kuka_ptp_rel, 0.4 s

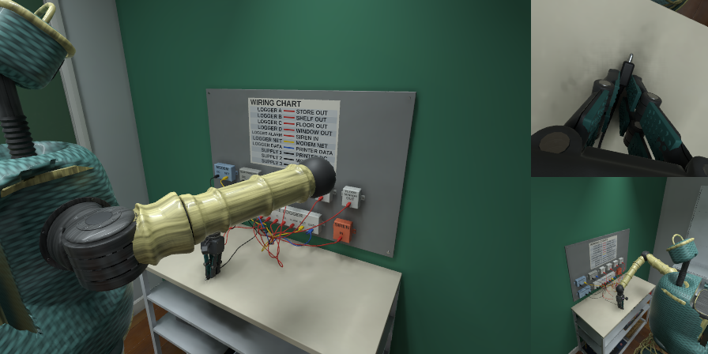R joints 96 27 57 119 -93 -62 -94, 536 -16 20, -11 -1 -99, -6 100 0, 12. Torso joints 708. Camera -180 -747 766, 79 52 -34, 54 -84 -2

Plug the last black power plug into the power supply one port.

PTP_REL {A1 2.90, A2 1.05, A3 2.06, A4 1.73, A5 3.40, A6 -1.97, A7 0.36}
GRIP(0.0)
SET_torso({t1 4.7})
